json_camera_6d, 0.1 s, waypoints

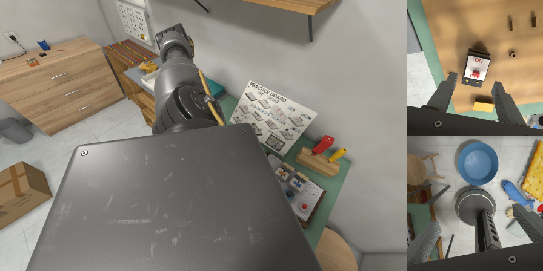R 325 505 -40, 0 61 79, -50 68 -53, 110. L -44 -66 966, 0 62 79, 38 73 -57, 54. Base. Head 80 52. Camera 823, 0 -61 -79
{"right": {"position": [0.325, 0.505, -0.040], "rotation": [0.866, 0.398, -0.303, -0.500, 0.683, -0.532], "gripper": 0.110}, "left": {"position": [-0.044, -0.066, 0.966], "rotation": [0.924, -0.301, 0.237, 0.383, 0.729, -0.568], "gripper": 0.054}, "base": [0.000, 0.000, 0.000], "head": [1.395, 0.911]}

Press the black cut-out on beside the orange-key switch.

{"right": {"position": [0.326, 0.505, -0.039], "rotation": [0.870, 0.388, -0.304, -0.493, 0.689, -0.531], "gripper": 0.110}, "left": {"position": [-0.044, -0.066, 0.966], "rotation": [0.920, -0.309, 0.242, 0.392, 0.728, -0.562], "gripper": 0.054}, "base": [0.000, 0.000, 0.000], "head": [1.392, 0.909]}
